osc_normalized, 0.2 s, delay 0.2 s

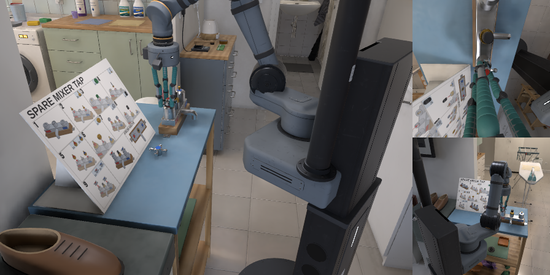R 509 131 115, 1 -1 -100, -20 -98 0, 28. Base. Camera -286 796 563, 58 -64 -50, -73 -68 2

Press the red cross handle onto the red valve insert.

[-0.002, 0.002, 0.046, 0.000, 0.000, 0.000, 0.58, 0.000, 0.000, 0.000]
